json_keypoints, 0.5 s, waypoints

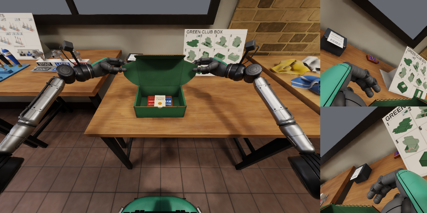R 670 -166 189, 8 97 -24, 100 -8 0, 28, tips 15 25 125, 24 68 125, 6 68 125, -10 40 67, -21 39 60. L 667 171 189, 9 -97 -24, -100 -9 -1, 28, tips 16 -25 124, 24 -69 126, 6 -68 125, -10 -40 66, -21 -39 59. Base. Head 0 34. Camera 182 0 434, 68 0 -73, 0 -100 0
{"right": {"points": [660.4, -282.4, 217.6, 645.8, -164.3, 188.7, 693.6, -168.2, 188.5], "thumb": [14.7, 25.4, 124.5], "index": [23.8, 68.4, 125.2], "middle": [6.2, 68.3, 125.4], "ring": [-9.9, 40.1, 66.6], "little": [-20.9, 39.1, 59.6]}, "left": {"points": [656.5, 286.7, 218.0, 643.1, 168.7, 188.6, 691.3, 173.0, 188.9], "thumb": [15.6, -25.1, 124.5], "index": [24.0, -68.8, 125.6], "middle": [6.3, -68.1, 124.9], "ring": [-9.9, -40.3, 66.2], "little": [-21.4, -38.7, 59.4]}, "base": [0.0, 0.0, 0.000], "head": [0.000, 0.601]}

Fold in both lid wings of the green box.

{"right": {"points": [660.7, -282.4, 218.1, 653.2, -165.0, 189.2, 686.8, -167.7, 189.0], "thumb": [14.8, 33.7, 124.6], "index": [23.8, 61.5, 125.2], "middle": [6.2, 60.9, 125.5], "ring": [-10.7, 40.2, 66.2], "little": [-20.5, 39.1, 59.6]}, "left": {"points": [656.7, 287.1, 217.8, 649.9, 169.6, 188.5, 684.8, 172.8, 188.7], "thumb": [15.1, -32.4, 124.5], "index": [24.1, -59.8, 125.7], "middle": [6.3, -62.1, 125.0], "ring": [-9.9, -40.3, 66.4], "little": [-20.6, -38.1, 58.5]}, "base": [-0.1, 0.0, 0.000], "head": [-0.001, 0.601]}
